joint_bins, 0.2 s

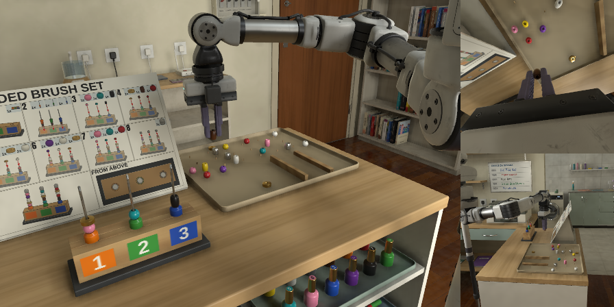R joints 32 100 -83 104 100 -95 89, 695 173 148, 1 -2 -100, -26 -97 2, 15. Torso joints 655. Base. Camera -18 516 426, 81 -44 -39, -49 -87 -3

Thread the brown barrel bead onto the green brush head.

113 133 134 130 135 124 147 24 128 128 128 128
